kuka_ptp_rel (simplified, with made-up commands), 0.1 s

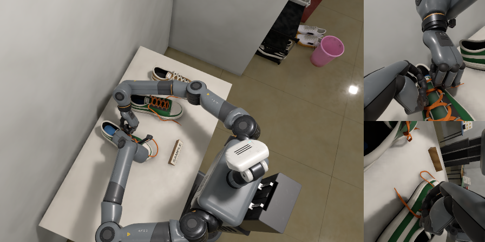R joints 62 32 -64 49 -69 91 8, 576 -40 74, 17 56 -81, -98 1 -20, 0, tips 17 39 109, 24 51 110, 6 44 75, -13 40 66. L joints 66 51 -73 109 -147 60 -97, 555 6 100, 15 -17 -97, -98 8 -17, 0, tips 16 -41 107, 24 -50 108, 6 -45 64, -14 -43 56. Torso joints 658. Base. Camera 238 274 1452, 8 -35 -93, -86 -50 11

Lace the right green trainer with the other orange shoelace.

R: PTP_REL {A1 -0.30, A2 1.39, A3 0.36, A4 2.00, A5 -0.63, A6 -0.70, A7 -2.35}
R: SET_thumb({thumb_x 0.3, thumb_y 0.0, thumb_z -1.5})
R: SET_ring({ring_x 0.1, ring_y -0.1, ring_z -0.9})
L: PTP_REL {A1 -1.02, A2 0.84, A3 1.24, A4 1.69, A5 -0.07, A6 0.89, A7 3.42}
